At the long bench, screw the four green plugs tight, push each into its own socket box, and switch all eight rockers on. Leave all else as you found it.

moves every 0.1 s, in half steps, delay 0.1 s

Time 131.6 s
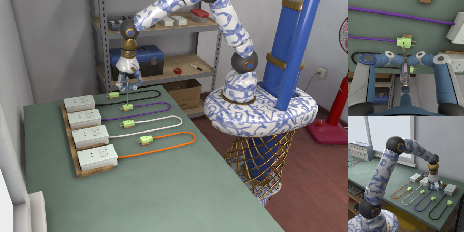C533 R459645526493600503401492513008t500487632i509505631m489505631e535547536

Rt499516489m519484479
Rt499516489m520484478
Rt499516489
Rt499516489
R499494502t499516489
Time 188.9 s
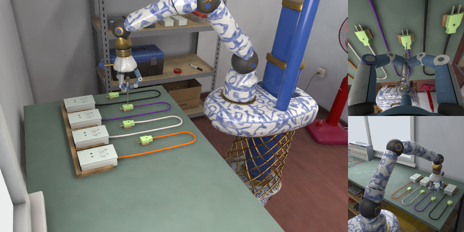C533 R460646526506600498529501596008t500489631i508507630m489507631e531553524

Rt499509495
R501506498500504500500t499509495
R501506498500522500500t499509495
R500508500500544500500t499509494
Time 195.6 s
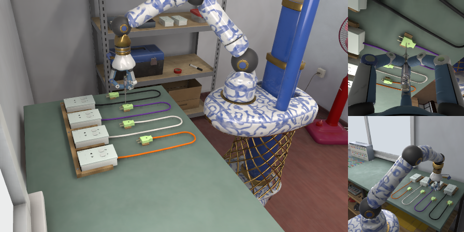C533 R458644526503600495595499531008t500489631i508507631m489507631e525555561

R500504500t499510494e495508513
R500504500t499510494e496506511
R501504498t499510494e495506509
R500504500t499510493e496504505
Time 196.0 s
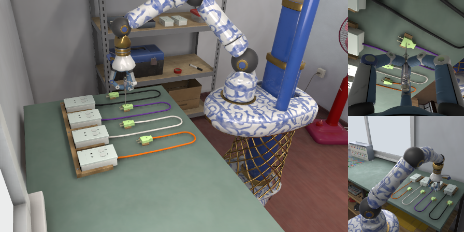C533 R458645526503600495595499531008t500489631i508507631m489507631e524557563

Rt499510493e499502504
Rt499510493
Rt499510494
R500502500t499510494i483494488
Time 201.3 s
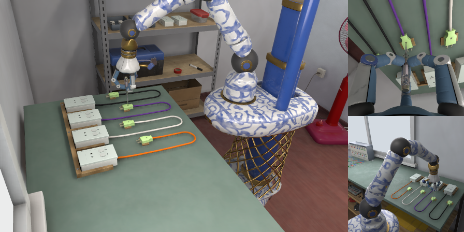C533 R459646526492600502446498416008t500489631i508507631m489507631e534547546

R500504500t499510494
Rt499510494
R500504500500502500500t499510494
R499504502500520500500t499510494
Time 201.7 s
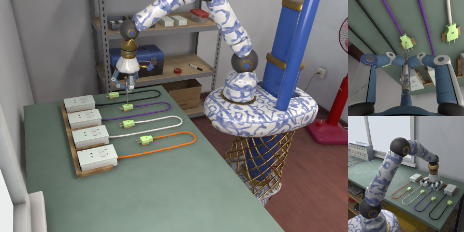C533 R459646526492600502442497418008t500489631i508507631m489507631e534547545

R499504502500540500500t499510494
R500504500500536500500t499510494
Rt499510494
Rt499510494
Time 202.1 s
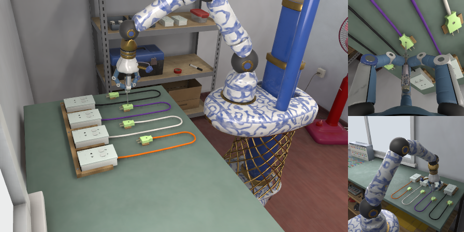C533 R459646526493600504427497432008t500489631i508507631m489507631e534547544

Rt499510494
R500504500501502498500t499510494
R500504500500520500500t499510494
R500504500500540500500t499510494
R502504501500536500500t499510494
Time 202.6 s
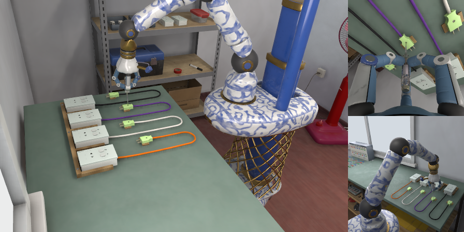C533 R459646526493600504421497439008t500489631i508507631m489507631e533548543

Rt499510494
Rt499510494
Rt499510494
R500502500t499510494
R500496500t499510494
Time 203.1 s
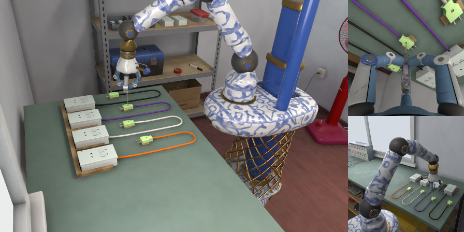C533 R459646526494600505414497448008t500489631i508507631m489507631e533548542

R500488500500496500500t499510494
R497486501500462500500t499510494
R497490503500422500500t499510494
R494498504500400500500t499510494
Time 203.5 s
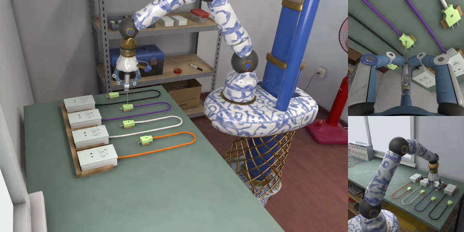C533 R459644526493600503431497427008t500489631i508507631m489507631e534547544

R494500506500396500500t499510494
R494502506500396500500t499510494
R494504504500400500500t499510494
R497502501500434500500t499510494
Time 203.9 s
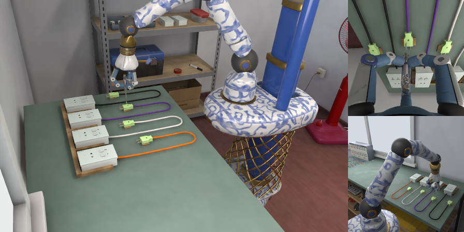C533 R457644527492600497498497400008t500489631i508507631m489507631e533548551

Rt499510494
Rt499510493m523488475
R500500500500500500500t499510493
Rt499510494
R500500500500504500500t499510494
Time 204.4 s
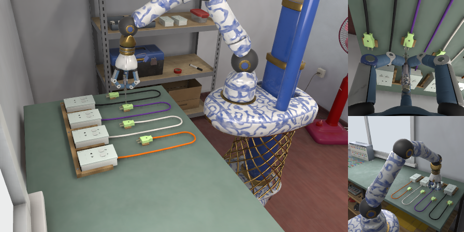C533 R457644527493600497511497401008t500489631i509507631m489507631e533548552

R506500496498524499500t499510494
R513500492498550499500t499510494
R512500491498564499500t499510494
R506500496500564500500t499510494
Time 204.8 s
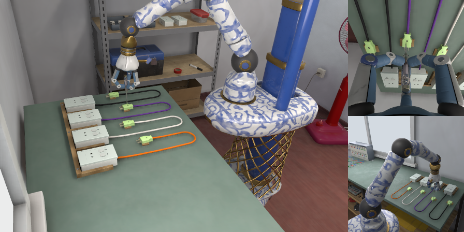C533 R459644526492600497487496401008t500489631i509507631m489507631e534547550

R500502500501542498500t499510494
R500502500t499510494
R500502500500504500500t499510494
Rt499510494
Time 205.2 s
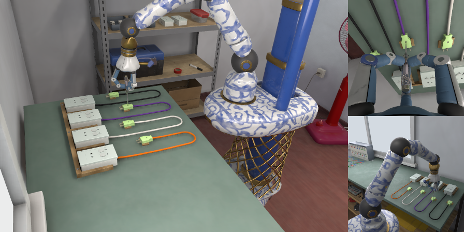C533 R459645526493600499463497407008t500489631i509507631m489507631e534547547

Rt499510493
Rt499510493
Rt499510494
R500500500t499510494
R500502500t499510494
R500506500t499510494
R500508500t499510494
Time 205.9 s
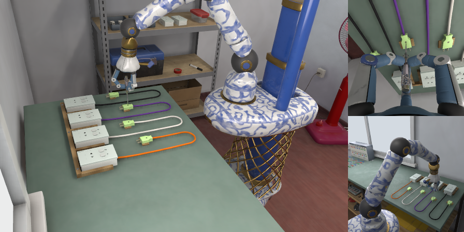C533 R459645526492600500462497407008t500489631i509507631m489507631e534547547

Rt499510493
Rt499510494i484494489
Rt499510494
Rt499510494
Rt499510494
R500502500500514500500t499510494
R500502500500530500500t499510494
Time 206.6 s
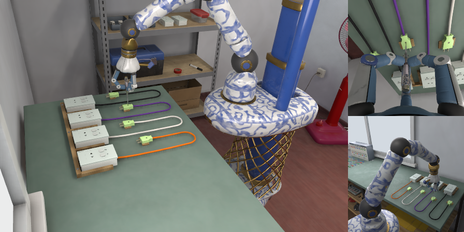C533 R459646526492600500462497408008t500489631i509507631m489507631e534547547

R500502500500540500500t499510494
R500502500500540500500t499510494
R500502500500526500500t499510494
Rt499510494
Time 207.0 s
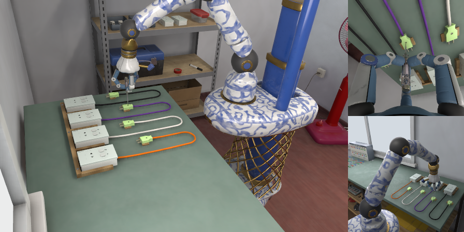C533 R459646526492600502439497421008t500489631i509507631m489507631e534547545

Rt499510494
R500502500500502500500t499510494
Rt499510494
Rt499510494
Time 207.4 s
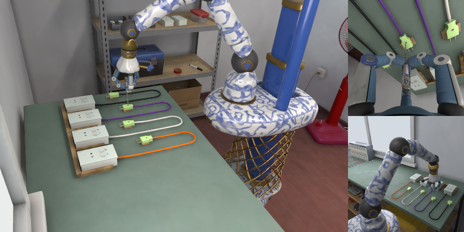C533 R459646526492600502437497422008t500489631i509507631m489507631e534547544

R499502502500502500500t499510494
R500504500500518500500t499510494
R500504500500536500500t499510494
R500504500500546500500t499510494
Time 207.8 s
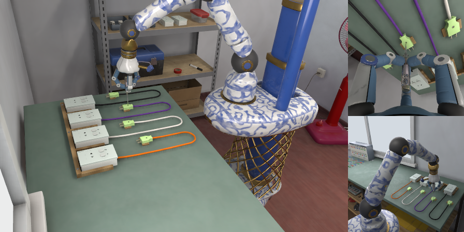C533 R459646526492600503428496431008t500489631i509507631m489507631e534547543

R500504500500546500500t499510494
R500504500500532500500t499510494
Rt499510494
Rt499510494
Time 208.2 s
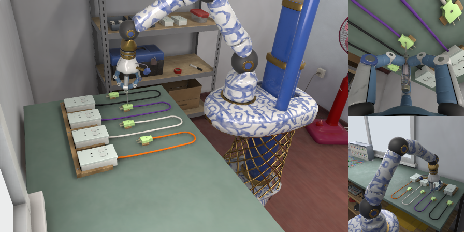C533 R459646526493600504415496448008t500489631i509507631m489507631e534547542

Rt499510494
R500504500501502498500t499510494
R500504500501520498500t499510494
R502506501500540500500t499510494
R502506501500550500500t499510494
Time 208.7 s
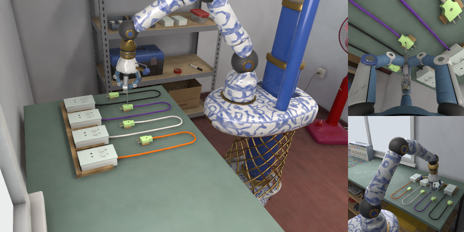C533 R459646526494600505410497456008t500489631i509507631m489507631e534548540

R499504502500550500500t499510494
R498504499500534500500t499510494
R500504500500516500500t499510494
Rt499510494
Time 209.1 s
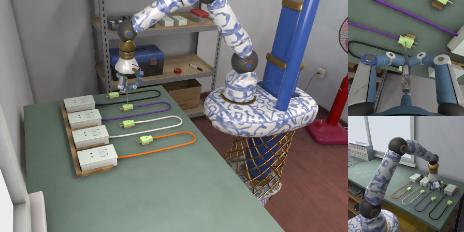C533 R459646526495600507402496482008t500489631i509507631m489507631e533548539

Rt499510494
R502504501t499510494
R502496501t499510494
R500488500500496500500t499510494
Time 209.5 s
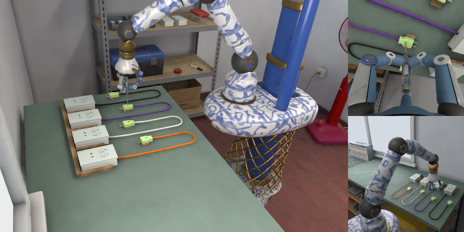C533 R459645526495600507401496484008t500489631i509507631m489507631e533548538

R499486502500464500500t499510494
R499490502500426500500t499510494
R497496503501404498500t499510494
R497498503501398498500t499510494
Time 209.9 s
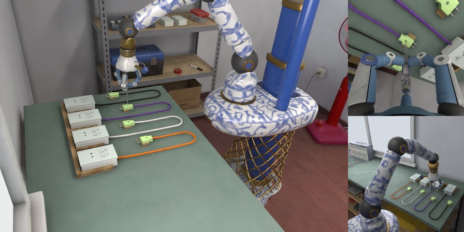C533 R459644526493600505413496451008t500489631i509507631m489507631e534547540

R494500504498400499500t499510494
R494500504498398499500t499510494
R494502504500398500500t499510494
R497504503500404500500t499510494e489508537
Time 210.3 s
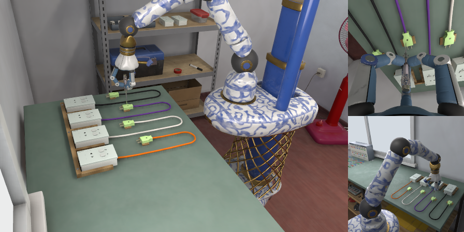C533 R458644527492600498476497403008t500489631i509507631m489507631e533547548

R499502502500436500500t499510494
R499500502500474500500t499510494
Rt499510494
R500500500500500500500t499510494
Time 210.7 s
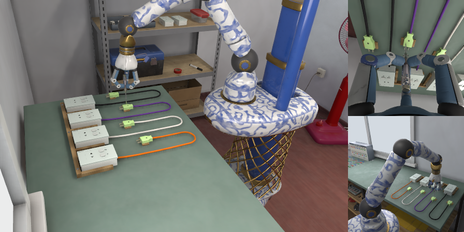C533 R457644527493600496505497400008t500489631i509507631m489507631e532548552

R500500500500504500500t499510494
R506500496500524500500t499510494
R512500489500550500500t499510494
R512498489500564500500t499510494
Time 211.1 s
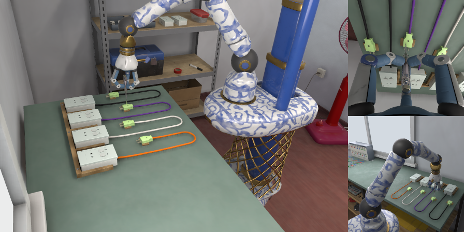C533 R459644526493600497488497401008t500489631i509507631m489507631e533547550

R506500496500564500500t499510494
R500502500500542500500t499510494
R499502502500518500500t499510494
R499502502t499510494
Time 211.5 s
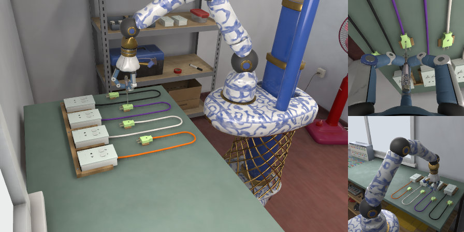C533 R459644526492600500458496409008t500489631i509507631m489507631e534547547

Rt499510494
Rt499510494
Rt499510494
Rt499510494
R501500498t499510494
R503502499t499510494
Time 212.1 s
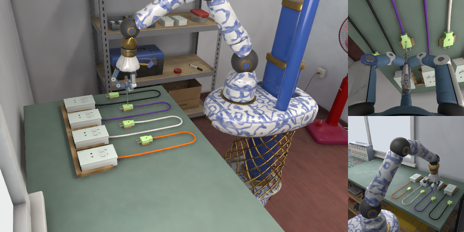C533 R459645526492600500458497410008t500489631i509507631m489507631e534547547

R502504501t499510494
R500506500t499510494
Rt499510494
Rt499510494
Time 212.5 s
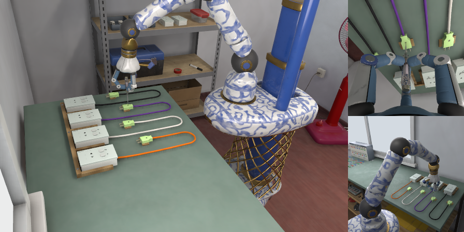C533 R459646526492600500458497409008t500489631i509507631m489507631e534547547

Rt499510494
Rt499510494
Rt499510494
R500500500500504500500t499510494
R499500497500510500500t499510494
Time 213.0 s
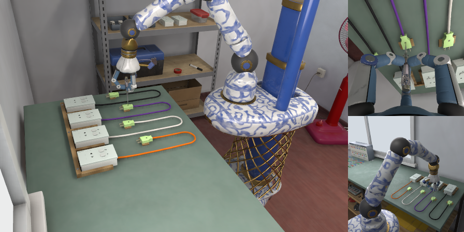C533 R459646526492600500457497410008t500489631i509507631m489507631e534547547

Rt499510494
R501500498500504500500t499510494
R500500500t499510494i483495488
R500500500t499510494
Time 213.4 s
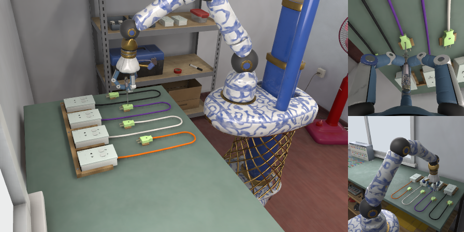C533 R459646526492600500453497412008t500489631i509507631m489507631e534547546

Rt499510494
Rt499510494
Rt499510494
R501500503500510500500t499510494
R501500504500520500500t499510494
R501500503500518500500t499510494
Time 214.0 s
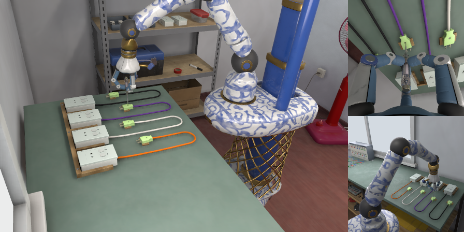C533 R459646526492600501449497414008t500489631i509507631m489507631e534547546

Rt499510494
Rt499510494
Rt499510494
Rt499510494
Rt499510494
Rt499510494
R501500503500492500500t499510494
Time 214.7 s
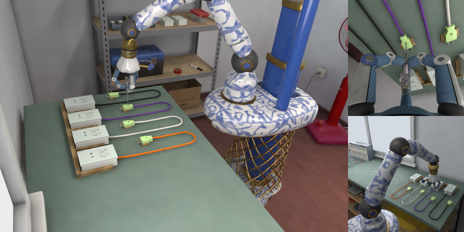C533 R459646526492600501444497417008t500489631i509507631m489507631e534547545

R501500503500486500500t499510494
R501500503500488500500t499510494
Rt499510494
Rt499510494
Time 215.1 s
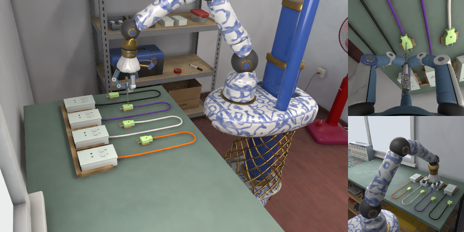C533 R460646526492600500450496413008t500489631i509507631m489507631e534547546

Rt499510494
Rt499510494
Rt499510494
Rt499510494
R496500499t499510494
R495500496t499510494
Rt499510494
Rt499510494
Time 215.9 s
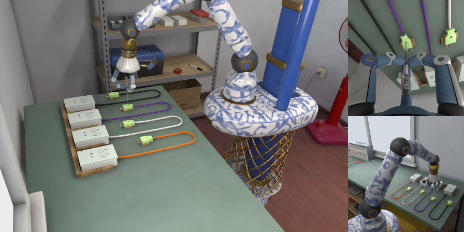C533 R459646526492600500450497413008t500489631i509507631m489507631e534547546

Rt499510494
Rt499510494
Rt499510494
Rt499510494
R500500500500502500500t499510494
R500502500500514500500t499510494
R500504500500528500500t499510494
R500504500500522500500t499510494
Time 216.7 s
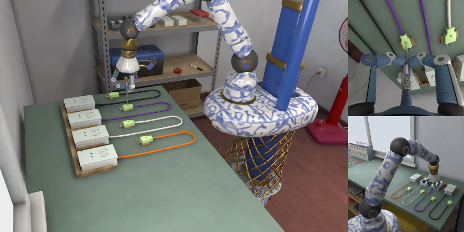C533 R459646526492600501445496417008t500489631i509507631m489507631e534547545

R500504500500510500500t499510494i483495489m522487476
Rt499510494
Rt499510494
Rt499510494
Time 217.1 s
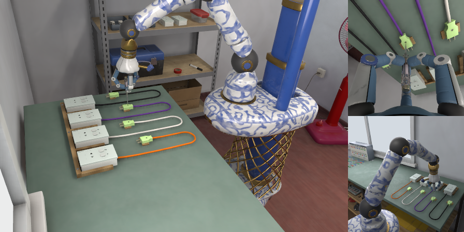C533 R459646526492600501438496421008t500489631i509507631m489508631e534547545

Rt499510494
R499504502500502500500t499510494
R499504502500522500500t499510494
R500504500500544500500t499510494
R500504500500538500500t499510494
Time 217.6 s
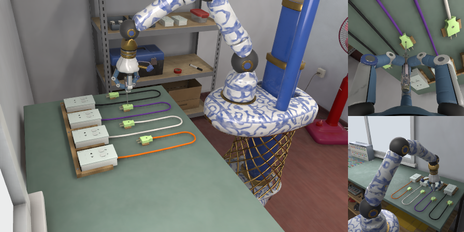C533 R459646526492600503427496431008t500489631i509507631m489508631e534547543

R500504500t499510494
Rt499510494
Rt499510494
Rt499510494
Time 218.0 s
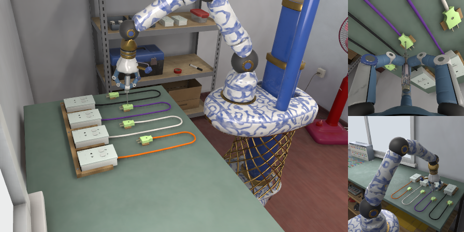C533 R459646526492600503423496437008t500489631i509507631m489508631e534547543

Rt499510494
Rt499510494
Rt499510494
Rt499510494
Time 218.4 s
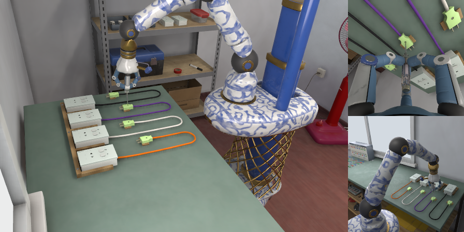C533 R459646526492600503423496437008t500489631i509507631m489508631e534547543

R502504501500508500500t499516489i477491481m529482460
R502506501500526500500t498521483i472487471m531481450
R502506501500534500500t498521482i471487470m531481449
R502506501499524497500t498521482m531481451
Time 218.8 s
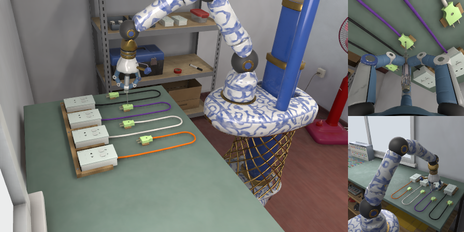C533 R459646526492600504416496446008t500489631i509507631m489508630e534547542

R502506501t498521482m530481455
R500506500500502500500t498521482
Rt498521483
Rt498521483m531481454
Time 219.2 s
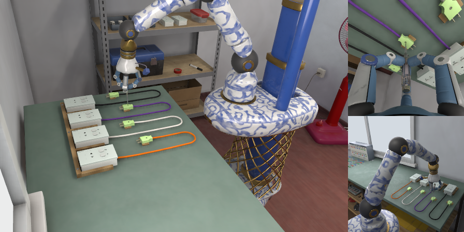C533 R459646526493600504413496452008t500489631i509507631m489508630e534547541

Rt498521483
Rt498521482
Rt498521483
Rt498521483m530481455
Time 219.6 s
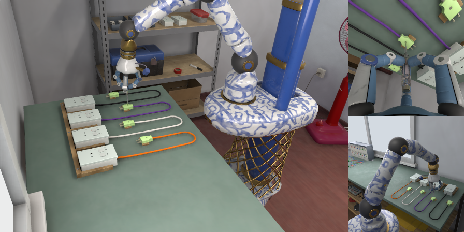C533 R459646526493600504413496452008t500489631i509507631m489508630e534547541

Rt498521483
R503506499501514498500t498521482m531481454
R503506499501550498500t498521483
R503506499500568500500t498521483
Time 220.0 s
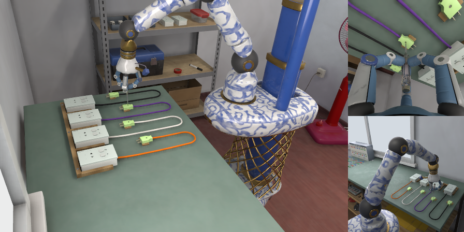C533 R459646526493600505409496458008t500489631i509507631m489508630e534547541

R502506501500546500500t498521483m530481455
Rt498521482m530481454
Rt498521482m530480453
Rt498521482
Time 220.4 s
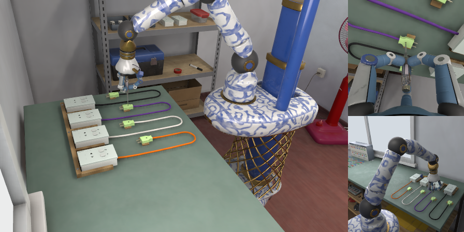C533 R459646526495600507401496484008t500489631i509507631m490508630e533548538

Rt498521483m530480454
Rt498521483i471487471
Rt498521483
Rt498521483
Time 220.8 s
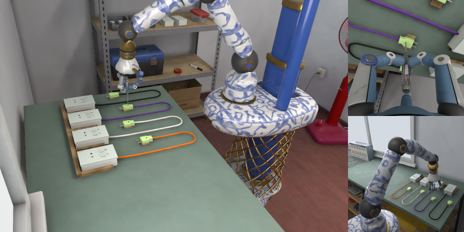C533 R459646526495600507401496484008t500489631i509507631m490508630e533548538

Rt498521483
Rt498521483
Rt498521483
Rt498521483
R500506500498524499500t498521483
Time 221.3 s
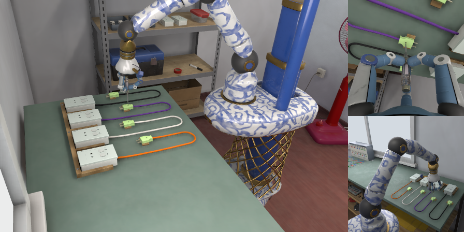C533 R459646526495600507401496484008t500489631i509507631m489508630e533548538

R500508500498564499500t498521483
R500508500500572500500t498521483
R500508500500542500500t498521483m530481457
Rt498521483
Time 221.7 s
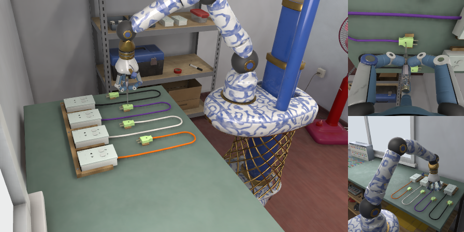C533 R459646526497600507402496520007t500489631i508507630m489507630e533549536

R502508501501502498500t498521483m531481456
Rt498521483m531481455
Rt498521483
R501502503t498519486i475489477m529482462
